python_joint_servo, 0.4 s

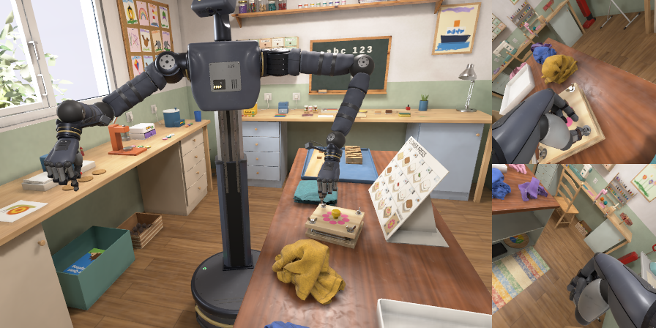R joints 27 57 -17 91 53 -66 11, 578 -445 294, 0 -1 -100, 100 0 0, 0, tips 21 44 80, 17 48 125, 6 43 74, -10 40 66, -22 39 60. L joints 82 74 -145 109 -37 -14 112, 359 344 100, 0 -1 -100, -86 51 0, 4, tips 15 -33 124, 16 -61 125, 7 -43 74, -10 -40 66, -22 -39 60. Torso joints 885. Base. Camera 1413 5 629, -94 4 -34, 6 100 -5
right.servo_j([0.468, 0.987, -0.298, 1.590, 0.922, -1.161, 0.193])
right.gripper.move(0.000)
right.move_thumb(0.021, 0.044, 0.080)
right.move_index(0.017, 0.048, 0.125)
right.move_middle(0.006, 0.043, 0.074)
right.move_ring(-0.010, 0.040, 0.066)
right.move_little(-0.022, 0.039, 0.060)
left.servo_j([1.424, 1.287, -2.524, 1.899, -0.652, -0.253, 1.963])
left.gripper.move(0.004)
left.move_thumb(0.015, -0.033, 0.124)
left.move_index(0.016, -0.061, 0.125)
left.move_middle(0.007, -0.043, 0.074)
left.move_ring(-0.010, -0.040, 0.066)
left.move_little(-0.022, -0.039, 0.060)
torso.move(0.885)
base.move(0.000, 0.000, 0.000)

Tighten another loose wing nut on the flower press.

right.servo_j([0.470, 0.987, -0.299, 1.590, 0.922, -1.163, 0.194])
right.move_middle(0.006, 0.044, 0.074)
right.move_ring(-0.010, 0.040, 0.067)
left.servo_j([1.099, 1.251, -2.204, 2.051, -0.159, -0.889, 2.033])
left.move_little(-0.021, -0.039, 0.060)
